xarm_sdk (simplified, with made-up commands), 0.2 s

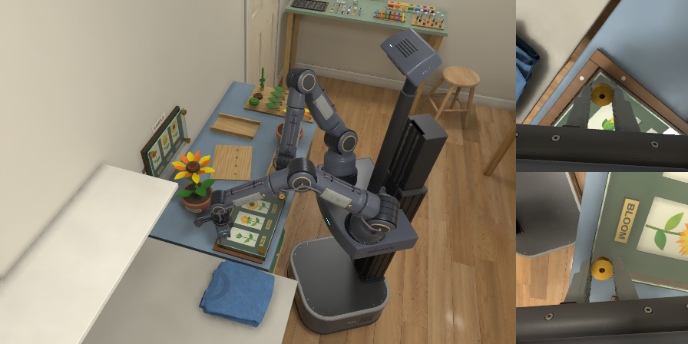R 328 -119 52, 0 0 -100, 98 -21 0, 24. L 617 45 53, 0 0 -100, 7 -100 0, 24. Base. Camera 697 913 1335, -17 -67 -72, -98 22 2
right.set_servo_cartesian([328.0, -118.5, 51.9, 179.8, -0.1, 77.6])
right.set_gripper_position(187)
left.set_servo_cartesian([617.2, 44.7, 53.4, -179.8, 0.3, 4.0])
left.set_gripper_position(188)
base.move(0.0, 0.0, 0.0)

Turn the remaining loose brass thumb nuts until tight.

right.set_servo_cartesian([327.9, -118.7, 52.4, 179.9, -0.1, 50.1])
right.set_gripper_position(2)
left.set_servo_cartesian([619.2, 45.3, 53.6, -179.8, -0.2, -23.5])
left.set_gripper_position(2)
base.move(0.2, 0.0, 0.0)
